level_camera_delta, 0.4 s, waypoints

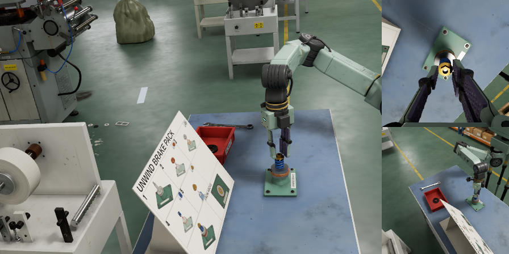R 180 709 1201, 0 100 0, 94 0 33, 27. Base. Camera 830, -6 44 90, 99 13 0

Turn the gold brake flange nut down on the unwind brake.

R500498500500483500500 B500500500
